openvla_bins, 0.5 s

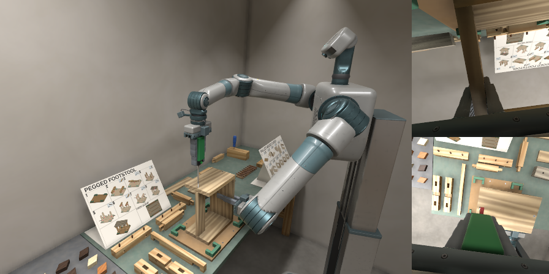R -34 102 1015, -1 95 30, 59 -24 77, 42. L 78 307 1252, -80 -20 57, -60 24 -76, 18. Base. Camera 823, 1 -95 -31

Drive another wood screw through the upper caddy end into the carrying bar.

128 134 130 128 128 128 63 128 128 128 128 128 128 0 128 128 128
